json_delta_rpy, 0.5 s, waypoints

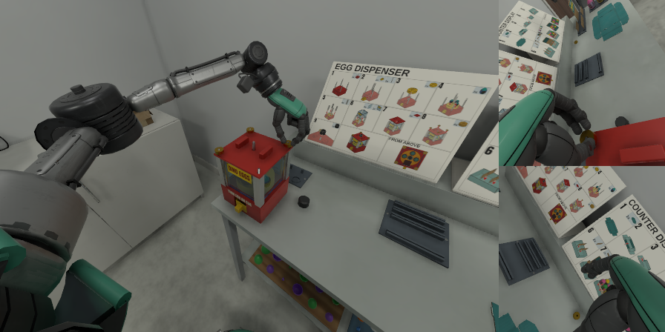R 459 -440 1087, -1 1 -100, 96 26 -1, 96, tips 15 -12 123, 24 106 124, 6 106 126, -10 41 66, -22 39 60. L 565 129 1029, 0 -1 -100, -8 100 -1, 13, tips 19 -35 122, 23 -62 124, 6 -63 124, -10 -41 61, -21 -40 55. Base. Head 25 34. Camera 134 38 1307, 68 35 -65, 42 -91 -5

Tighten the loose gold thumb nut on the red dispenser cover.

{"right": {"position": {"x": 0.3, "y": -0.1, "z": 0.0}, "thumb": {"thumb_x": 0.0, "thumb_y": -0.1, "thumb_z": 0.3}, "index": {"index_x": 0.3, "index_y": 0.4, "index_z": -0.4}, "middle": {"middle_x": 0.0, "middle_y": 0.2, "middle_z": 0.0}, "ring": {"ring_x": -0.1, "ring_y": 0.1, "ring_z": -0.8}, "little": {"little_x": 0.2, "little_y": 0.0, "little_z": 0.1}}, "left": {"position": {"x": 0.1, "y": -0.7, "z": -4.4}, "rotation": {"roll": -0.2, "pitch": 0.1, "yaw": -0.1}, "grip": 0.37, "thumb": {"thumb_x": -4.7, "thumb_y": 13.7, "thumb_z": 2.2}, "index": {"index_x": 0.4, "index_y": -8.7, "index_z": 1.8}, "middle": {"middle_x": 0.2, "middle_y": -6.5, "middle_z": 0.7}, "ring": {"ring_x": 0.0, "ring_y": 0.2, "ring_z": 5.4}, "little": {"little_x": 0.5, "little_y": 0.9, "little_z": 3.4}}, "base": {"forward": 0.1, "left": 0.0, "turn_left": 0.0}, "head": {"pan": -0.1, "tilt": 0.0}}
